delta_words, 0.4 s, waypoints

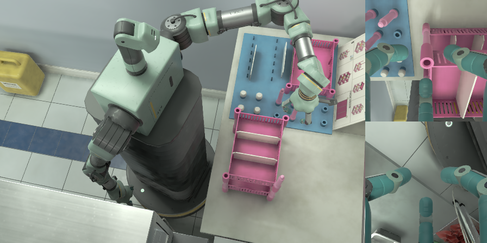R -452 1949 420, 1 100 8, 100 0 -1, 40, tips 0 -28 147, 24 14 147, -24 14 147. L 311 1287 572, 0 100 -1, 30 -1 -96, 47, tips 0 32 146, 27 -16 146, -27 -16 146. Base. Camera 2428, -8 92 39, 100 8 0

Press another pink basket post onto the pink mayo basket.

R right 0 tipaway 0 open 1t500500500m500500500 L right 31 down 97 away 88 ccw 6 close 1t500500500i500500500m500500500 B500500500
